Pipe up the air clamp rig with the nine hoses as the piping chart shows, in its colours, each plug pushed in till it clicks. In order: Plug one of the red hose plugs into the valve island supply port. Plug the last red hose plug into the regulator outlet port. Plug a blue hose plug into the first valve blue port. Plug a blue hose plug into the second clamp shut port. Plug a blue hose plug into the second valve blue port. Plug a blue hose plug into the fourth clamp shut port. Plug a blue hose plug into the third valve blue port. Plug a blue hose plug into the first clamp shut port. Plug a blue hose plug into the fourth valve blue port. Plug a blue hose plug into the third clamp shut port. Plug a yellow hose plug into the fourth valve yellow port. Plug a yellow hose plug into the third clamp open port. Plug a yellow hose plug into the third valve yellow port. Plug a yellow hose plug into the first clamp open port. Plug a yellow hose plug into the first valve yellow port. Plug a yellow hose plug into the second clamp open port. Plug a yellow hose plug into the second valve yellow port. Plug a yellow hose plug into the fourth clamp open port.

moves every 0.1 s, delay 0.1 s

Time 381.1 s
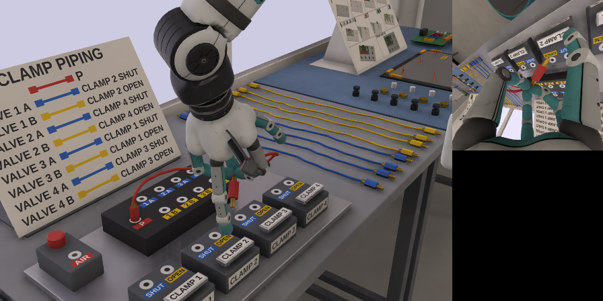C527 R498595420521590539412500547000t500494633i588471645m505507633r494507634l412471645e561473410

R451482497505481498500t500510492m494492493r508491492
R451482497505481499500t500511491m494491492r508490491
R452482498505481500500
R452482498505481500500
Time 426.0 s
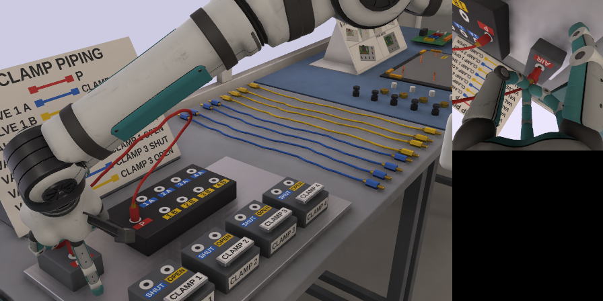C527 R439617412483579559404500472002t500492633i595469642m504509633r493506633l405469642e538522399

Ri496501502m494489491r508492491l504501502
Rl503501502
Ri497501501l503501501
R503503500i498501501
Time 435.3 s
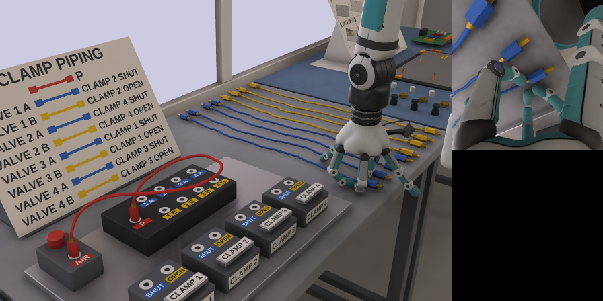C527 R567641486500600500432500427018t500483632i611464631m510514632r490514632l390464632e578478473

hold
hold
Rt500501500i502499498m500499500r500499500l497499497
Rt500504500m498496500r502496500
hold
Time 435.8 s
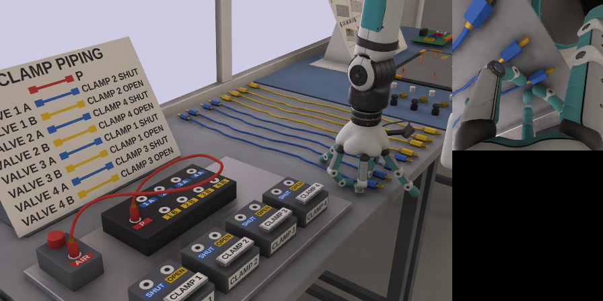C527 R567641486500600500432500427017t500484632i611464631m509513632r491513632l390464632e578478473

Rt500504501m498497501r502496501
Rt500504501m497497501r503497501
Rt500504501m497497501r503497501
Rt500505500m497496500r503496500
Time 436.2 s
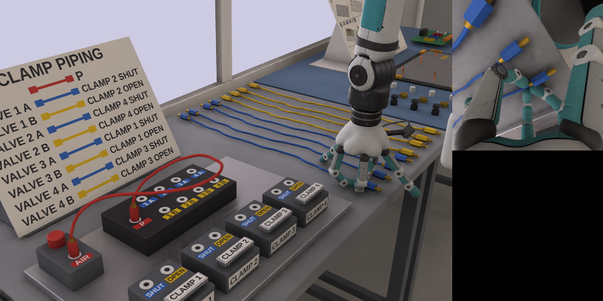C527 R567641486499600500432500427006t500489632i611464631m507509633r493509633l390464631e578478473

Rt500505500m499500500r504496500
Rt500500499m500501499r503497500
Rt500505496i500500499m497496496r504496496l499500499
Rt500509493i498501502m494491494r506493493l501501501
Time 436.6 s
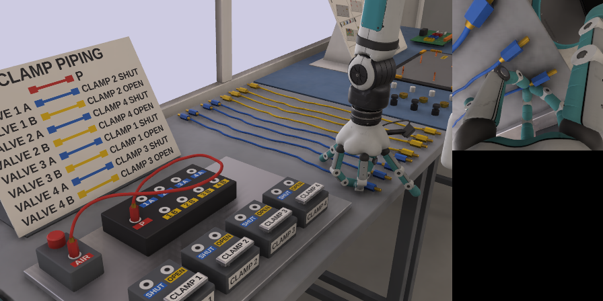C527 R567641486499600500432500427005t500490633i611464631m507510633r494508634l390464631e578478473

Rt500512490i495502505m492489491r508491491l505502504
Ri494502505m493490492l506502505
R502498499t500511491i494502505l506502505
R502495499i494502504r507492492l506502504
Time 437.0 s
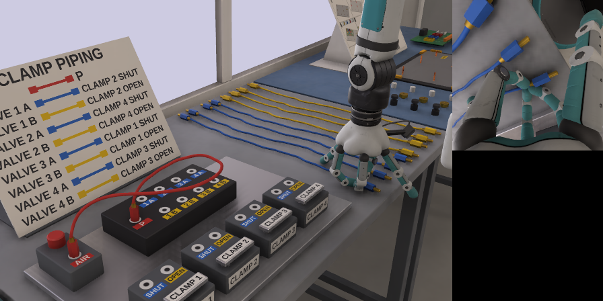C527 R567641486499600501432500427002t500492632i605466636m505508632r494507633l394466635e579477473

R502492499i495501503l505501504
R501489500t500508494i496501503m496493495r506494494
R501488500t500506496i494502504m497495496r505495496l505501503
R501489500t500505496r504496496l503501502
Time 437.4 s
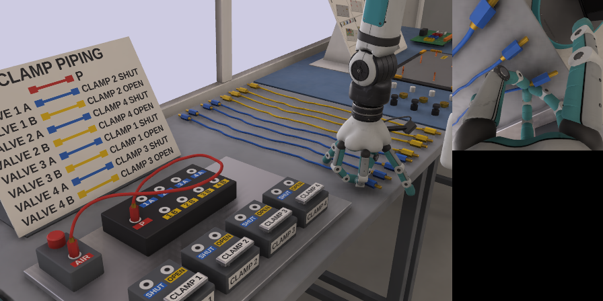C527 R567637486499600500432500427002t500491633i600467640m505508633r494507633l399467639e581474471

R501491500i499501501m497495497
R501494500i499500500l502501501
hold
Ri501500499m497495496
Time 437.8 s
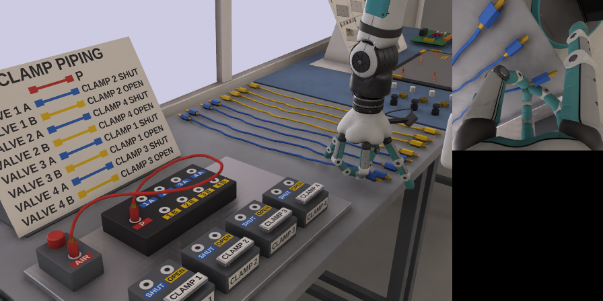C527 R567634486500600500432500427003t500491633i596469642m505508633r494507633l403469642e582472469

Ri498501501l502501501
Ri497501502l503501501
R501497499500501500500
R500488499500507500500l503501501
